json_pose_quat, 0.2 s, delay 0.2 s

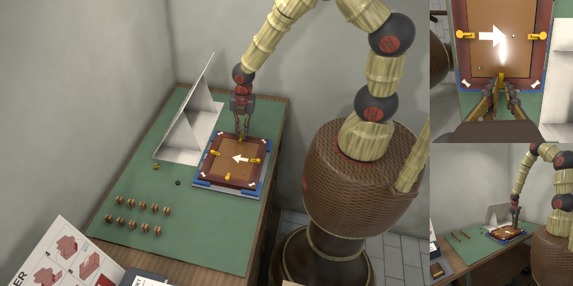R 420 -208 72, 0 0 -100, 96 -29 0, 13. Base. Camera 576 845 1035, -3 -72 -69, -100 7 -3
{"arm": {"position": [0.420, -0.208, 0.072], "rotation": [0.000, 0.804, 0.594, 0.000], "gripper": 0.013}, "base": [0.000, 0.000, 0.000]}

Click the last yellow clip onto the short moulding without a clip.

{"arm": {"position": [0.420, -0.208, 0.069], "rotation": [0.000, 0.803, 0.596, 0.000], "gripper": 0.000}}
